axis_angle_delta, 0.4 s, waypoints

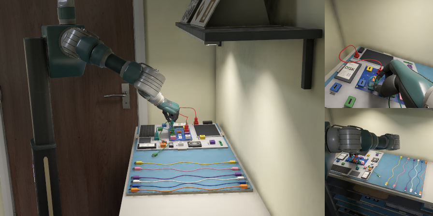R 515 -39 92, 19 38 -91, 91 -42 1, 4, tips 15 33 124, 15 60 126, 6 45 63, -10 43 57, -22 42 51. Camera -209 -1780 593, 35 91 -23, 93 -37 -3

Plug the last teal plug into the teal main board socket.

position: 0.4 1.6 -0.7; rotation: -0.48 -0.76 0.44 1.2; gripper: 0.0; thumb: 0.1 0.8 -0.2; index: 0.1 -1.0 -0.3; middle: 0.0 0.0 0.0; ring: 0.0 0.0 0.0; little: 0.0 0.0 -0.1
